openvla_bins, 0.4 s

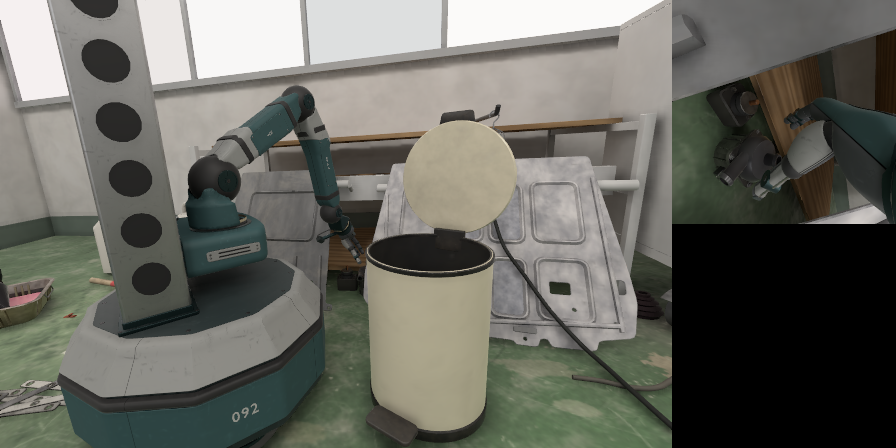R 88 124 1204, 52 85 10, 9 -17 98, 96, tips 15 -12 123, 21 106 124, 4 106 125. Camera 555, -6 -97 -23

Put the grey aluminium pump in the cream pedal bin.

131 133 129 129 129 128 255 128 128 128 128 128 128 128 128 128
